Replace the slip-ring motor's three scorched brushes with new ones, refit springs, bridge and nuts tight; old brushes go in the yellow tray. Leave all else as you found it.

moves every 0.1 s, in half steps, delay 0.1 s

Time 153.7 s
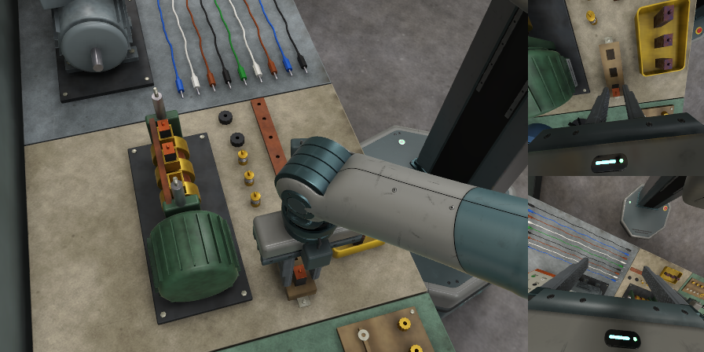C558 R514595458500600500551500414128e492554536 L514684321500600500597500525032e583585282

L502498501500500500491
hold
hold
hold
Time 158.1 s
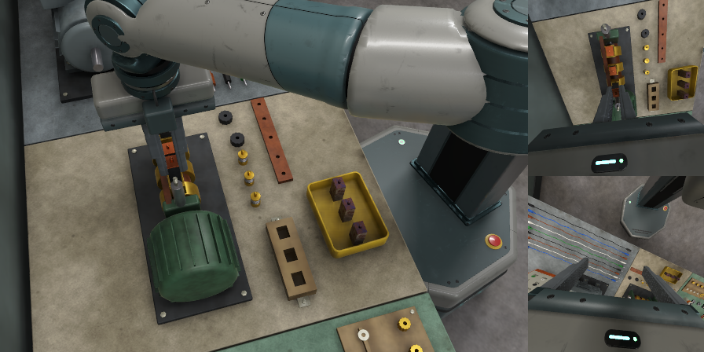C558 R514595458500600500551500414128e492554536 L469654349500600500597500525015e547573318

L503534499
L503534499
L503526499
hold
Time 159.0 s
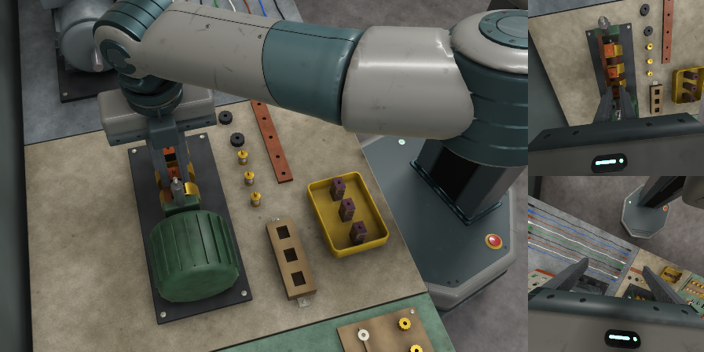C558 R514595459500600500551500414128e492554536 L469660349500600500597500525015e547577318

hold
L504498500
L504496500
L504484500
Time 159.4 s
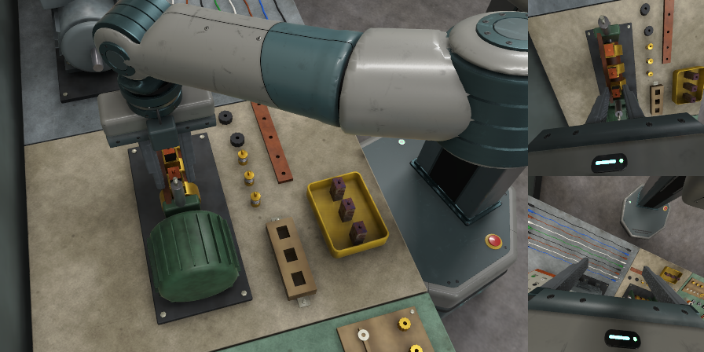C558 R514595458500600500551500414128e492554536 L469660349500600500597500525032e547577318

L503470499
L505452499
L511442502
L531452507
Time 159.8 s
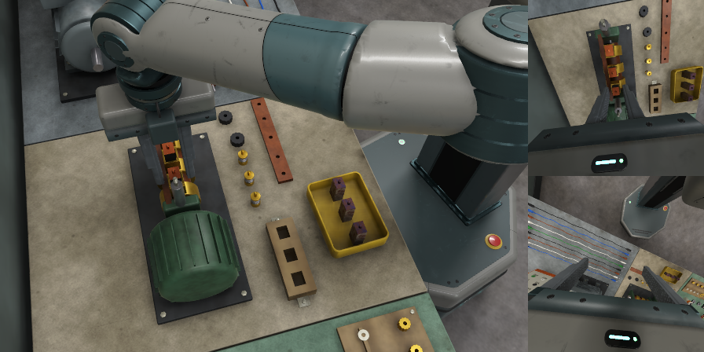C558 R514595458500600500551500414128e492554536 L469655349500600499597500525032e548573317

L553472513
L582492519
L601506526500500500503e543480449
L607522528e543490449
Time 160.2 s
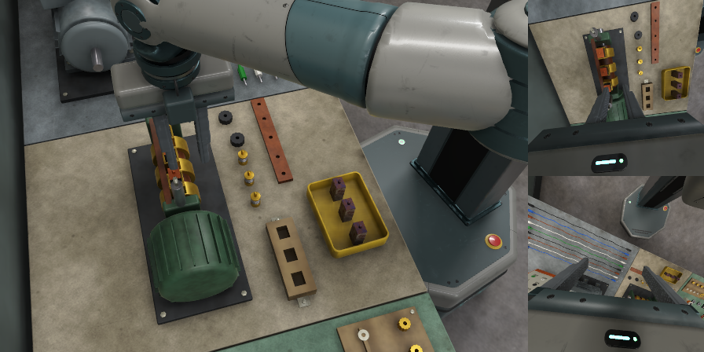C558 R514595459500600500551500414128e492554536 L476650351500600499597500525032e551569312

L602538525e536502456
L581566521e521526469
L557590514e506546483
L534606509e494562494
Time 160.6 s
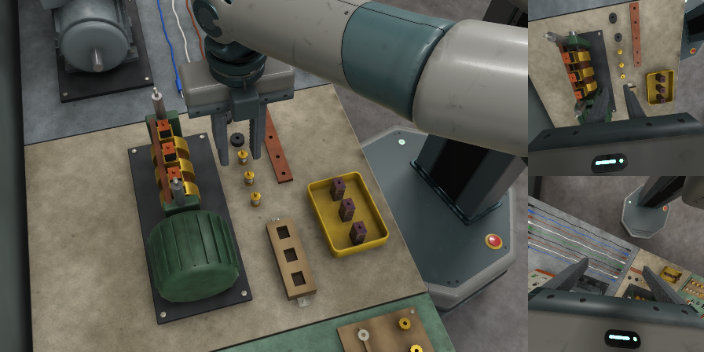C558 R515595459500600500551500414128e492554536 L495659356499600499597501525035e558571304

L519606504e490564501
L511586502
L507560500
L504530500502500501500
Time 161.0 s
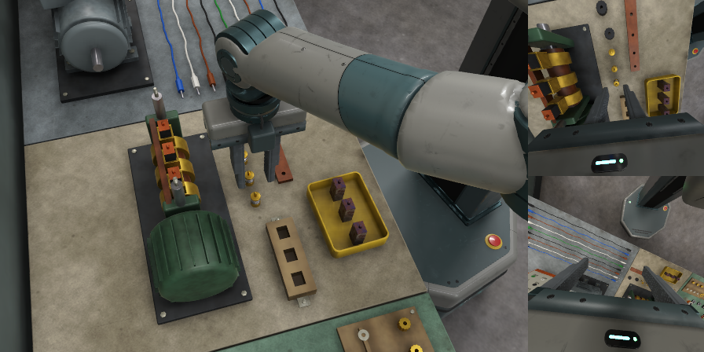C558 R514595458500600500551500414128e492554536 L497675357500600499597500525035e557578304

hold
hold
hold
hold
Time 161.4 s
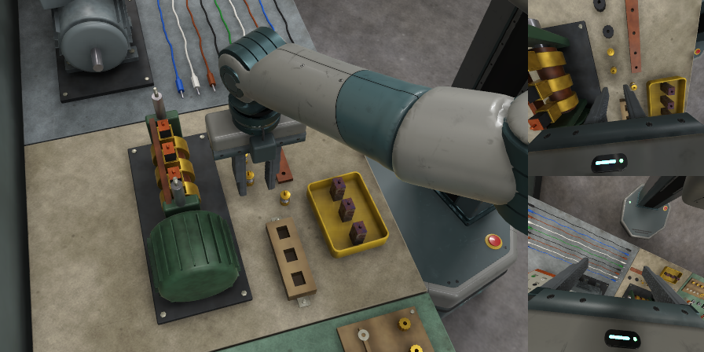C558 R514595458500600500551500414128e492554536 L498679357500600500597500525035e557581303

L516496500
L531492503
L557492502
L574496501
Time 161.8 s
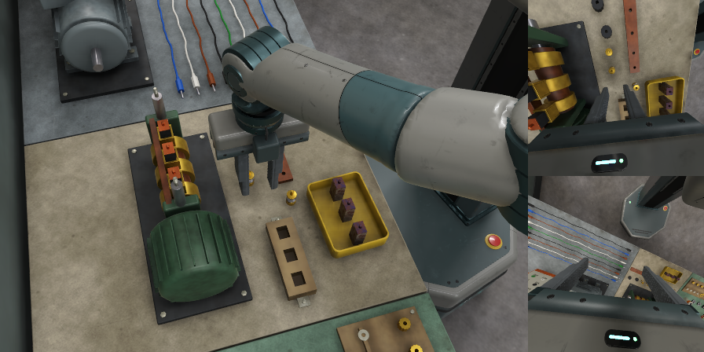C558 R514595459500600500551500414128e492554536 L500679357500600500597500525035e558581302

L572500501
L556504501
L531504503
hold
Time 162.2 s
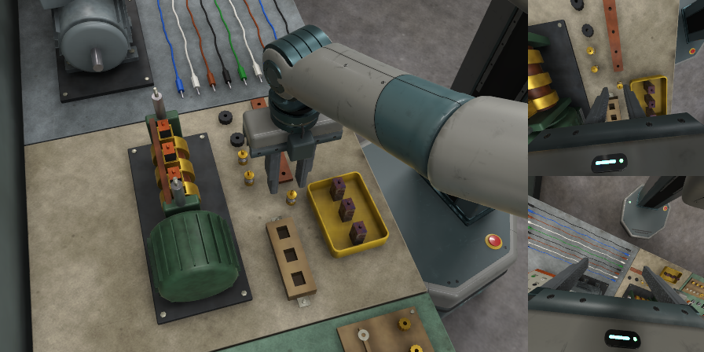C558 R515595458500600500551500414128e492554536 L511678357499600500597501525035e563579298

hold
L503498499
hold
L504498498500500500496
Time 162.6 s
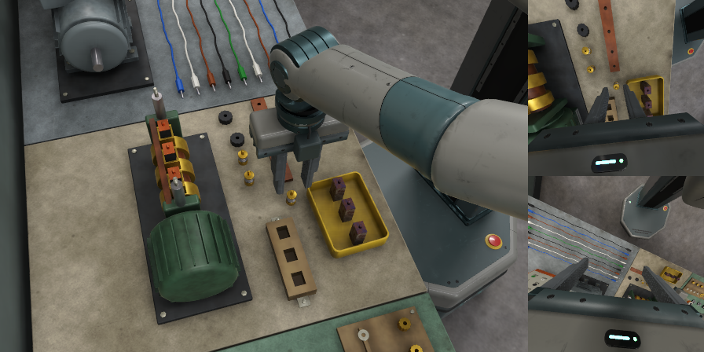C558 R514595459500600500551500414128e492554536 L512679357500600500597500525035e563580297

L504508498
L503520499500500500491
L503536499e490520508
L503546499
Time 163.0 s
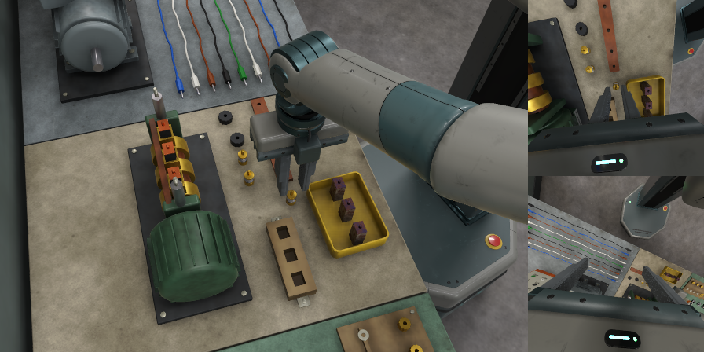C558 R514595458500600500551500414128e492554536 L512681357500600500597500525024e563581297

L504550500
L504544500
L503530499
L503520499
